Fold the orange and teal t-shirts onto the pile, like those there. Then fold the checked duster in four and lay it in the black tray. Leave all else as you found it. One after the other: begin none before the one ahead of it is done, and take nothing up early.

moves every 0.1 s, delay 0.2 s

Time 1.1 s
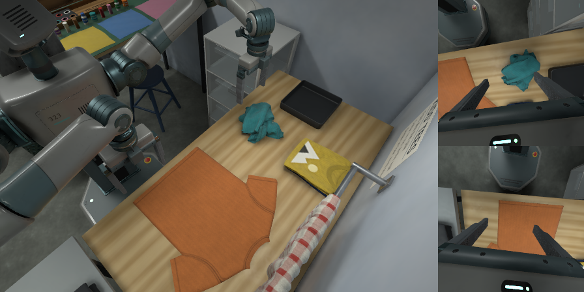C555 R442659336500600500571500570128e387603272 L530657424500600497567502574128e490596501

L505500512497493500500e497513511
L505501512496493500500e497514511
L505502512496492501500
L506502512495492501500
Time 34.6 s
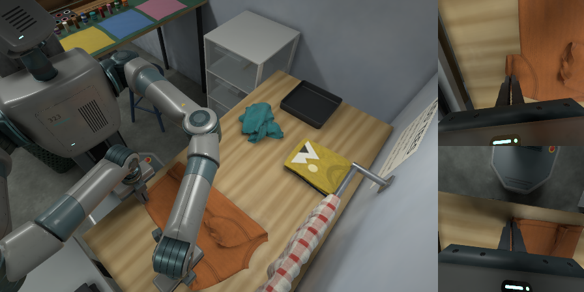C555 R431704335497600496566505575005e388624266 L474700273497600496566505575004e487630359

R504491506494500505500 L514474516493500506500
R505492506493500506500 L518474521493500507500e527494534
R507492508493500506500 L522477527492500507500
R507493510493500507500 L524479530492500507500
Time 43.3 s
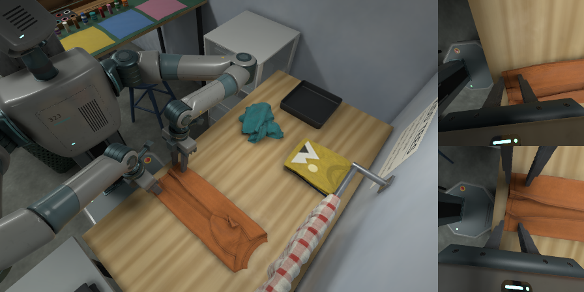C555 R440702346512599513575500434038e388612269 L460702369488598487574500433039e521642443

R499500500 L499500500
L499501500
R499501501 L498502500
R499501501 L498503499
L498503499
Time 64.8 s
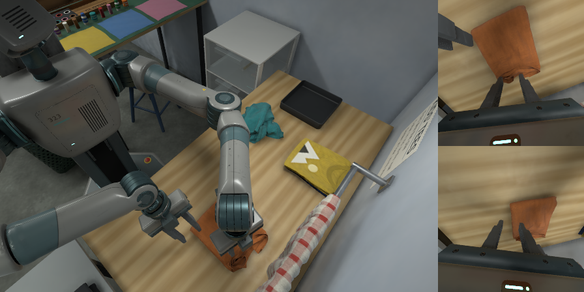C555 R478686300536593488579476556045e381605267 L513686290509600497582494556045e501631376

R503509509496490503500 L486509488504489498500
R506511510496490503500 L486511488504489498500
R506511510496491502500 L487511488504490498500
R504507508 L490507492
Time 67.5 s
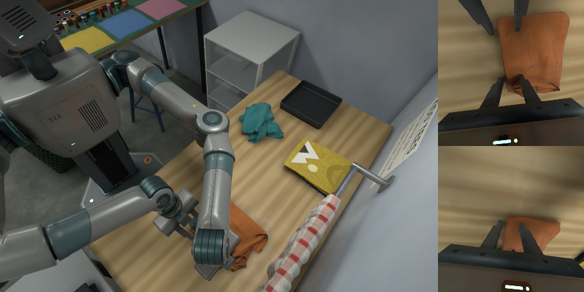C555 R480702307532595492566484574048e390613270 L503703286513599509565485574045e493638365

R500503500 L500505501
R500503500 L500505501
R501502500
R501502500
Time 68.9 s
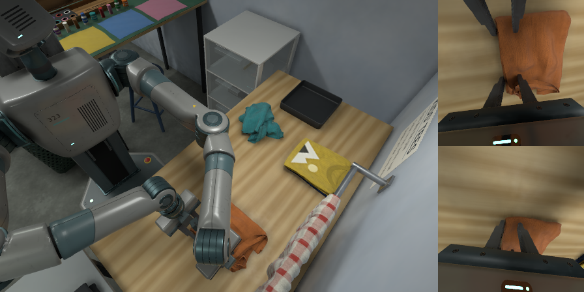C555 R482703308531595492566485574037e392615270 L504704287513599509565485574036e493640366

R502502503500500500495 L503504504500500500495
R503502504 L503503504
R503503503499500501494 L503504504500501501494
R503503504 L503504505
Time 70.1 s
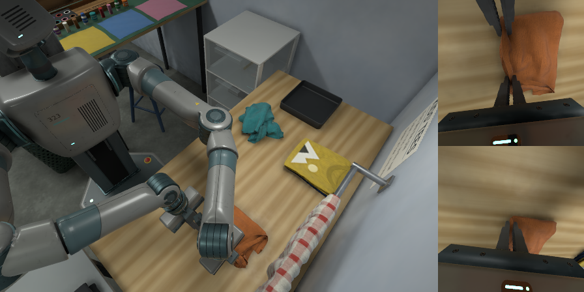C555 R484703310532594492566484574009e394615272 L506704289514599509566484574008e496640368

hold
hold
hold
hold
L501505502
hold
hold
hold
L500504501
hold
hold
L501505502
hold
L501504502
hold
hold
hold
hold
L501505502
hold
hold
hold
L501504502
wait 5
L501505502
hold
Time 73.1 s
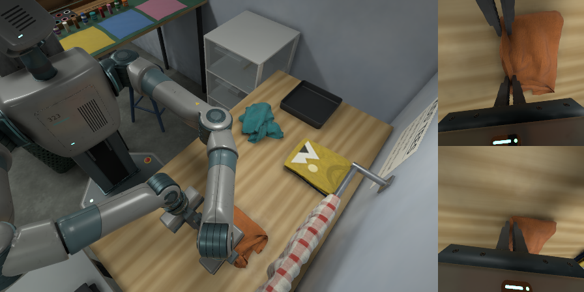C555 R484703310532595492566484574009e394615272 L506704289514599509566484574008e496640369

hold
hold
L500504502
hold
hold
L501505501
hold
hold
L501504502
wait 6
L501505502
hold
hold
hold
hold
hold
R500503502 L501503502
R500497503499500500500 L502497503499499501500
R502489504498500501500 L503489504498499502500
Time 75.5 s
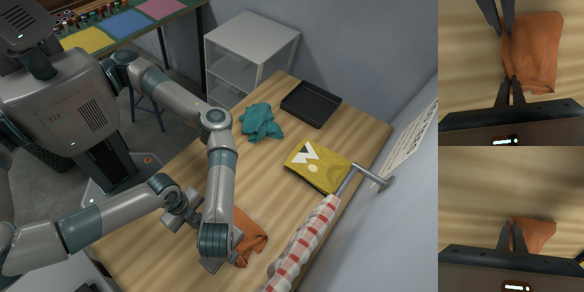C555 R484703310532595492566484574009e394615272 L506704289514599509566484574008e496640369

R503482506497500501500 L505481506497500503500
R504476508497500501500 L505475508497500503500
R504473510496500501500 L506472509497500502500
R506471510496500501500 L507470510496500502500
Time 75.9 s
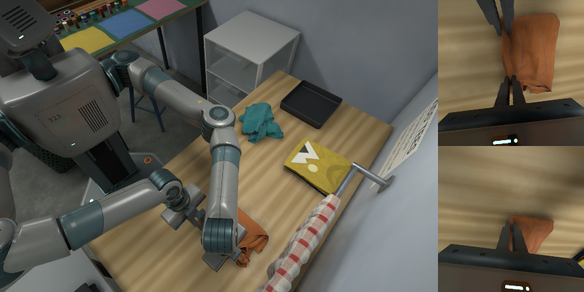C555 R485700311531595490566486574008e395613274 L508700290511599507566487574008e497639371

R508470512496500501500 L509469512496500502500
R511469515496500501500 L512468516495500503500
R513468519496500501500 L515467519495500503500
R516467521496500501500 L518466522495500503500e515485526
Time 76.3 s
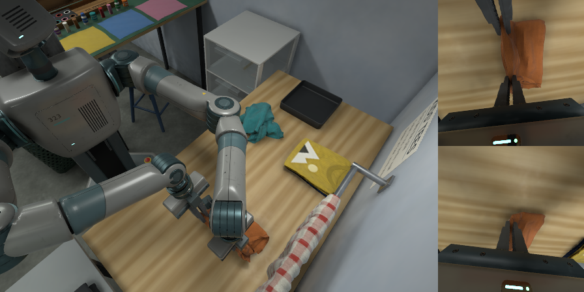C555 R488690314530594486566491574008e398607279 L511690294509600502566492575008e501635376

R518467524496500501500 L519466523495500503500
R519467524496500500500 L520467525495500503500
R520469526496500501500 L521469526495500503500
R521471526496500501500 L521471526496500502500
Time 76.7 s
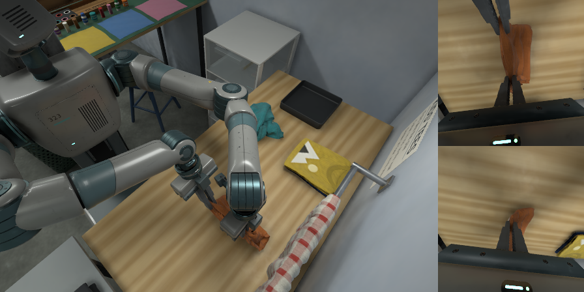C555 R494679322528594481566495575008e404600288 L517679301505600496566499575008e507630386

R521473526497500501500 L521472525496500502500
R519473524497500501500 L519473523496500502500
R516474521497500500500 L517474521
R515475518497500500500 L514475519497500501500
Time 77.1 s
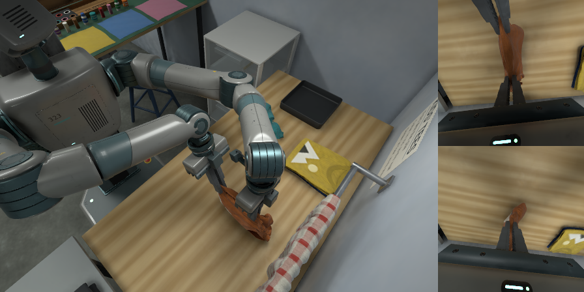C555 R502669331527594477566499575008e411596300 L525669310502600491566506575008e512626396

R513476516 L513476516
R511478514498500500500 L511478514498499500500
R509479513498500500500 L510479513498499500500
R508481511498500500500 L508481511
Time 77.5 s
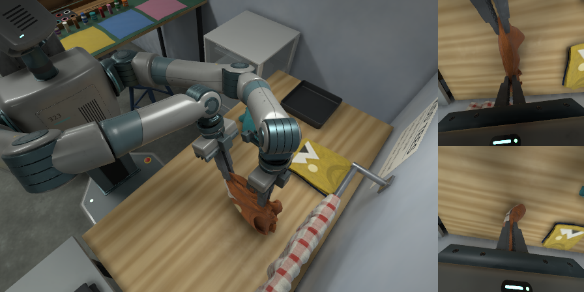C555 R508661337526593475566502575008e416593310 L531660316501599487566509574008e514623403

R505487508 L505487508
hold
hold
hold
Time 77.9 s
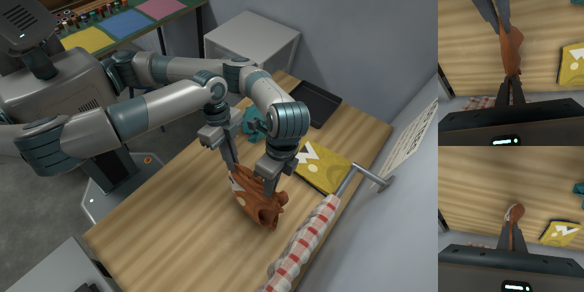C555 R511655341525593473566504575008e418592318 L534655320500599486566510575008e515621406

hold
L498498500
hold
R498498500
L498498500
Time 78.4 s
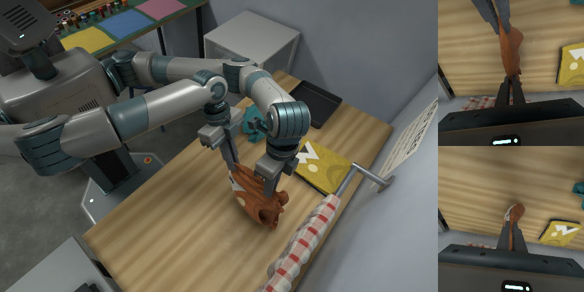C555 R511655340526593473566504575008e418592318 L534655320501599486566510575008e515620406

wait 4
B500501500
B501508500
B501519500
B502533499
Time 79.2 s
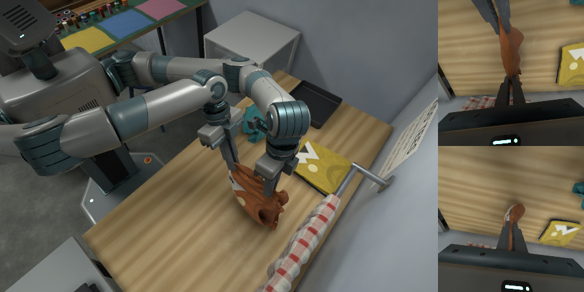C555 R511655340526593473566504575008e418591318 L534655320501599486566510575008e515620406

L502500503499500501500 B503544499
B504554500
B504559500
B504562499
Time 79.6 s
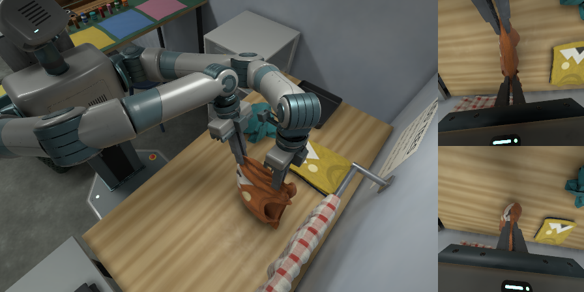C555 R519655348526593473567503575008e428592326 L542654327501599486566510575008e524620413

B504561499
B504558499
B503551500
B502542500
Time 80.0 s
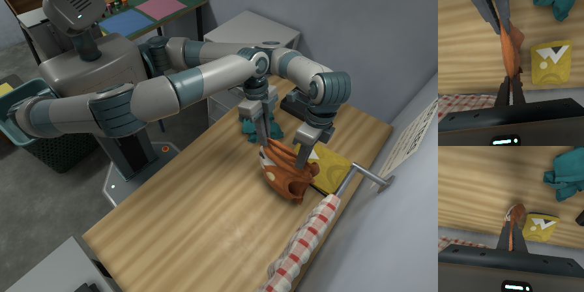C555 R540655365525593472567504574008e447592343 L563655344500599486566511575008e544620430

R496498499 B502531500
B501518500
hold
hold
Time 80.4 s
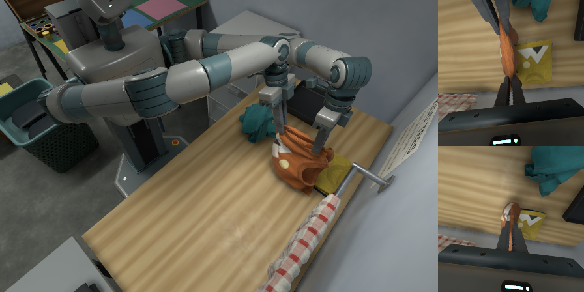C555 R554655377525593472567504574008e461591354 L577655356500599485566511574008e558620442

hold
hold
hold
hold
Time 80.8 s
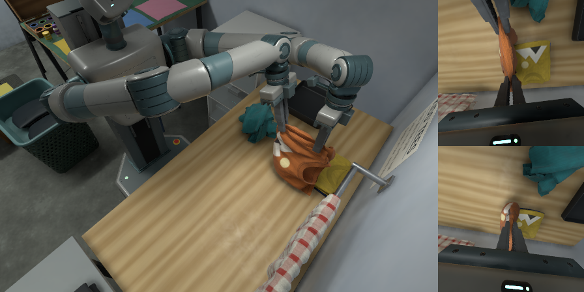C555 R554654377526593473567503574008e462591355 L577654356500599486566511574008e558620443

hold
hold
hold
hold
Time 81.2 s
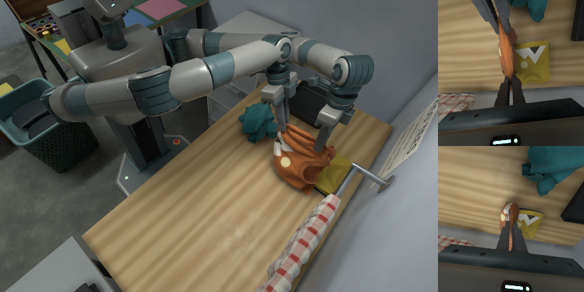C555 R554655378525593472567504574008e462591356 L578655357500599486566511575008e559620443

hold
R498499500
R497499499 L497499500
R496499498 L496499498 B501502501
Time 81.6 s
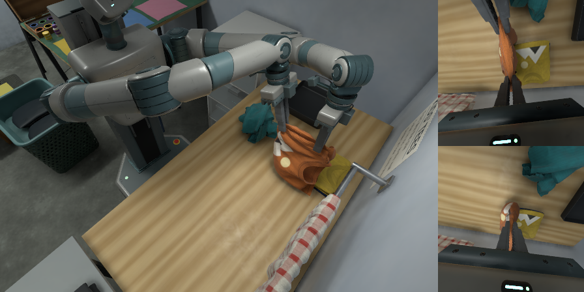C555 R554655378525593472567504574008e462591356 L578655357500599486566511574008e559620443

R494499498 L494499497 B502503501
R493499497 L493499496 B502504502
R491499496500501500500 L491499495500501500500 B503505502
R489498495 L488498494 B503506503
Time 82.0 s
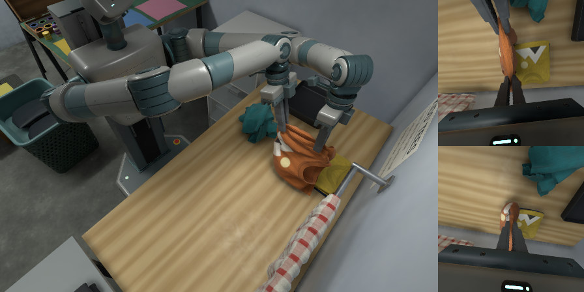C555 R554655378526593473567504574008e462591355 L578655357500599486566511575008e559620443

R487498494 L486498493 B504507503
R486499492 L485499492 B504508503
R484499492500501500500 L483498491500501500500 B505509504
R483499491 L482499490 B506510504
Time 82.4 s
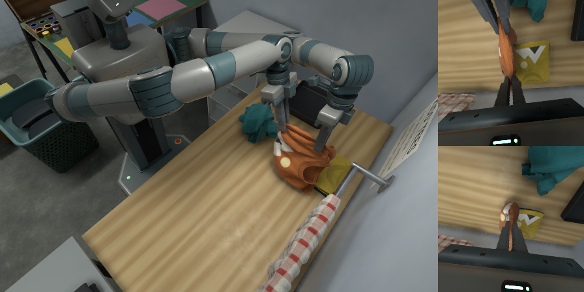C555 R554655378526593472567504574008e464590353 L578655357500599486566511575008e561621444

R481499490 L481498489499501500500 B507511505
R480499489500501501500 L480499488499501500500 B507512505
R479499488500502501500 L479499487500502500500 B507512505
R478498488 L476499487500502500500 B507513505
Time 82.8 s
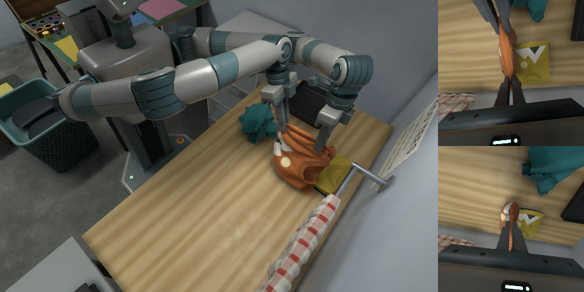C555 R555655378526593472566504575008e466588350 L578655357500599486566510575008e565621444

R476498487500502500500 L475498486 B507514506
R476499487 L475498486500501500500 B507514506
R476499488500502500500 L475499485500502500500e494498485 B508514506
R475499486 L473499484 B508515507
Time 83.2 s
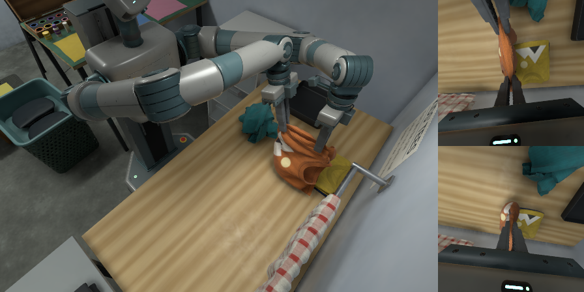C555 R555655377525593472567504574008e469586346 L578655357500599486566510575008e570621445

R474499485500502500500 L473499484499502500500 B509515507
R474499486 L473499485 B509515506
R474498485500502501500 L473499484499502501500 B509515506
R474499485501502501500 L473499483 B508516507
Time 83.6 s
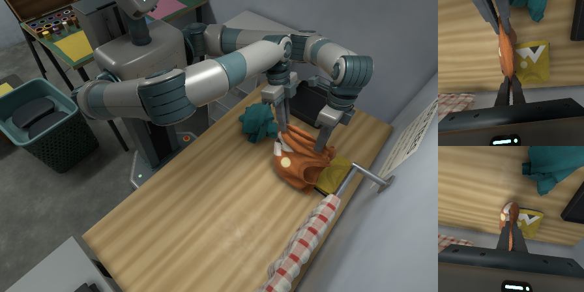C555 R555655378526593472567504575008e472584343 L578655357501599486566510575008e575620445

R474499486e482495483 L473498484500502500500 B508515507
R474499486500502500500e482495483 L474498485 B508515506
R474498486 L473498485500502500500 B508515506
R475499486500502500500 L474499485 B508515506
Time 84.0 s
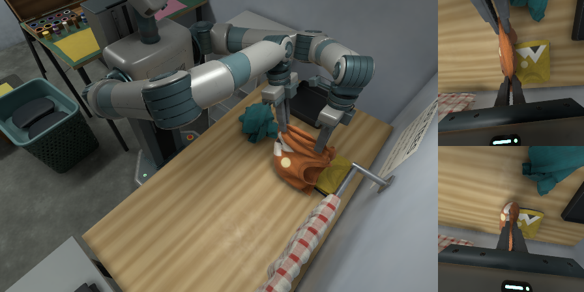C555 R555655377525593473567504574008e475582339 L578655357500599486566511575008e580620445

R476499487 L475499486 B508514506
R477499488500502501500 L476499486500501500500 B508513506
R478499488 L477499486500502500500 B507512506
R479499488 L478499487e492497486 B506512505
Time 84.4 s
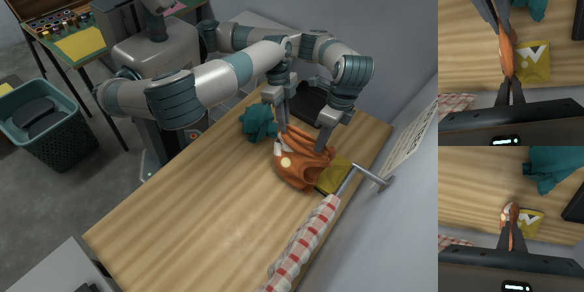C555 R555655377526593473567503574008e477580337 L578655357500599486566511575008e584620445

R480499489500501500500 L479499488 B506512505
R481499490500502500500 L480498489499501500500 B506511504
R483499492 L483499491 B506510504
R484499492 L484499491 B505509504
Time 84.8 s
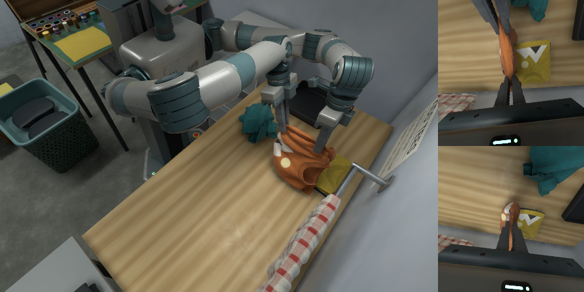C555 R554655377525593473566504575008e479580335 L577655356500599486566510575008e587619444

R486499493 L485499492500501500500 B504508504
R487499494500501500500 L487499493 B504506503
R489499495e492498494 L488498494500501500500 B503505502
R491499495 L490499495 B503505502
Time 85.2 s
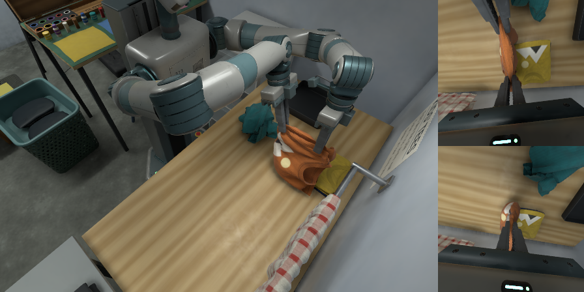C555 R554655377525593473567504574008e480580334 L577655356500599486565511575008e590618444

R493499496 L492499496 B502504502
R495499499
R496499499 L497499499 B500501500
hold
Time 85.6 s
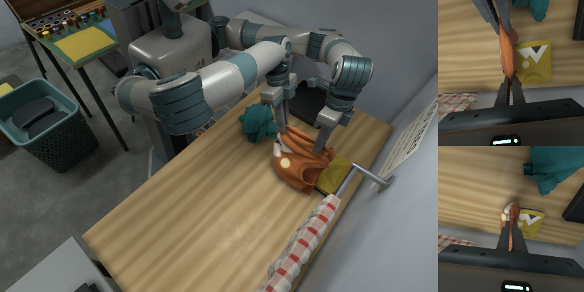C555 R554655376525593473567504574008e481578333 L577654356500599486566511575008e591618443

R498499500
hold
hold
hold
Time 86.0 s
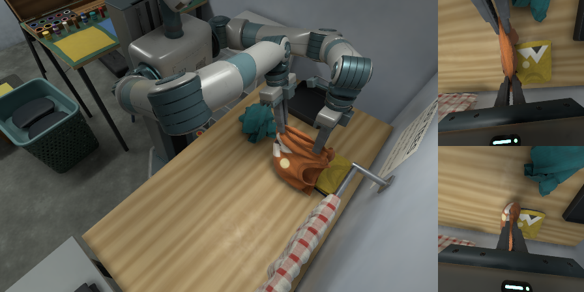C555 R553655376525593473567504574008e480578333 L576654356500599486566511575008e590618443

hold
hold
hold
hold
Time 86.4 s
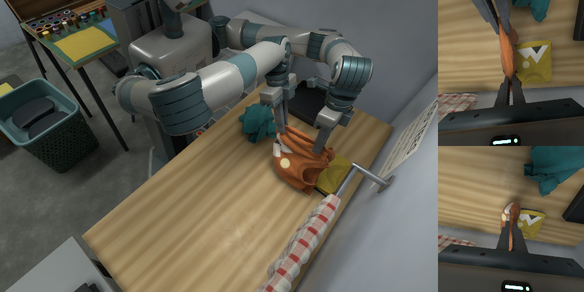C555 R553655376525593473567504574008e480579333 L576654356500599486566511575008e590618443

hold
hold
R499490500 L499491501499500500500e499491501
R500482500499500500500 L500483500e497481503
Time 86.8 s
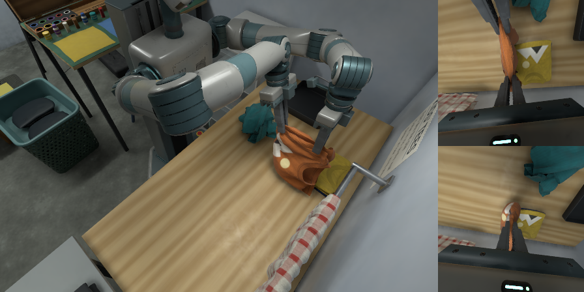C555 R553655376525593473567504574008e480579333 L576654356500599486566511575008e590618443

R501474500 L502475500498500501500e496477502
R503472500499500501500 L503472499498500501500
R505472499499500501500 L506473499497500501500
R508476498498500501500 L508475498497501501500
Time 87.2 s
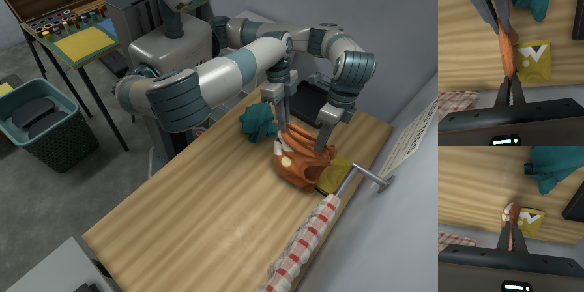C555 R554650376525593472567504574008e479576334 L577650355500599485566512574008e590613444

R511483498498500501500 L511483498496500502500
R514489499497499501500 L514489498496500502500
R519495500 L519495499495500502500
R523498501497500500500 L524498500495500501500
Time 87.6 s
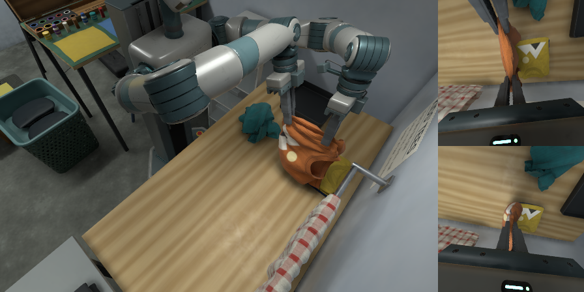C555 R556642375524593471567506574008e479574336 L579642355498598482566515574008e589609445

R525499501498500500500 L526499501495500501500
R525499503498500500500 L526499502495499501500
R523499503 L524499503496499501500
R521499503499500500500 L521499503497499501500
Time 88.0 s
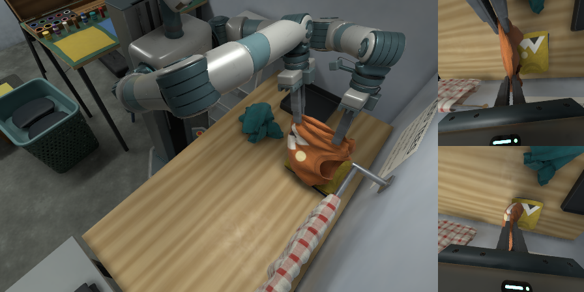C555 R564641375523592468566509574008e485574340 L587641354496597477565520573008e591610447

R514499502 L514499501498500500500
L506499500
L501499500
hold
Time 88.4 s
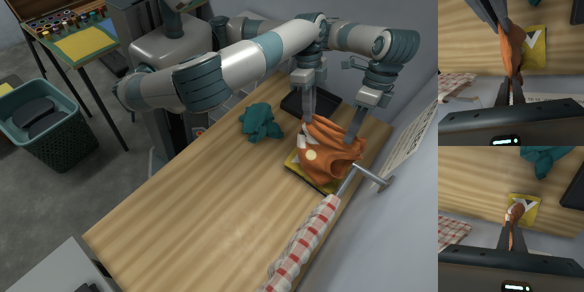C555 R572641376522592467566510574008e490576344 L595641355494596473564524573008e593612450

hold
R499499500
hold
hold
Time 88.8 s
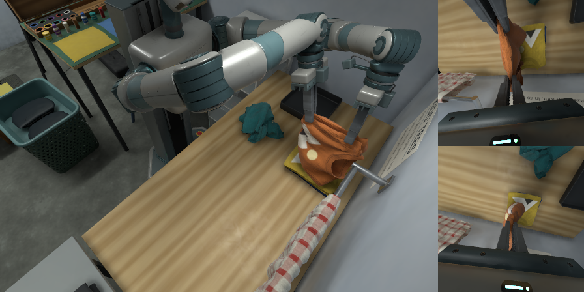C555 R572641376523592467566510574008e491576345 L595641355495596473565524572008e593612450

R499499500 L500500500
hold
hold
R499499501
hold
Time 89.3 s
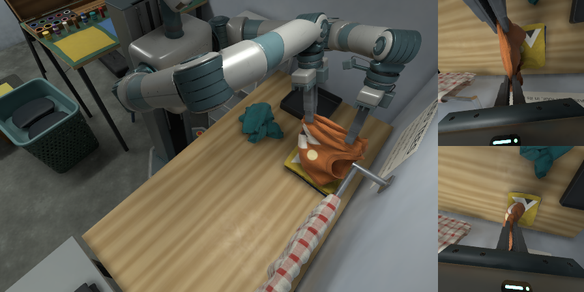C555 R572641375523592467566510574008e491576345 L596641355495596473565524572008e593612450

hold
hold
hold
hold
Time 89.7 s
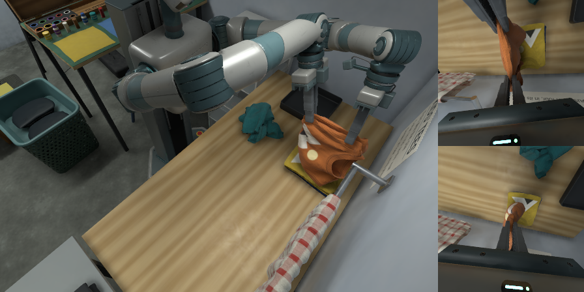C555 R572641376523592467566510574008e491576345 L596641355495596473565524572008e593612450

R505498508499500500500e508499510 L505497508
R511497516e514499518 L511496516499500501500
R516496523e519500524 L517495522
R517496523500500501500e519502523 L517496523
R515497521 L515496520499500501500
R512497517500500501500 L512497516499500501500
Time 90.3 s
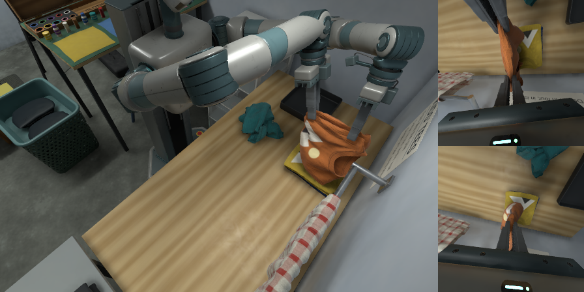C555 R576641379522591466566511574008e494575349 L599641359494596472564525572008e595612454

R508498513 L509498512498500501500
R504499508500500501500 L504499507
R497505499 L497505499499500501500
R490511490 L490512490e499505493
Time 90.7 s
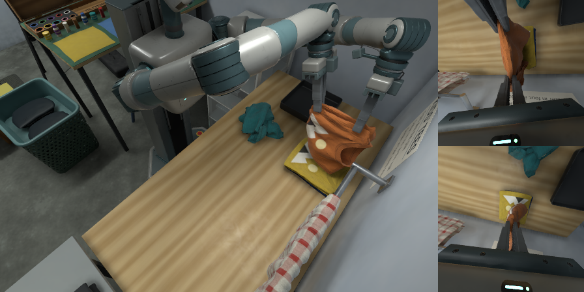C555 R581640386521592466566512574008e499576356 L604640365493595471564527572008e597613459

R483518482 L483518482
R480520478 L480520478
R479520478 L479520478
R480519480 L480519479
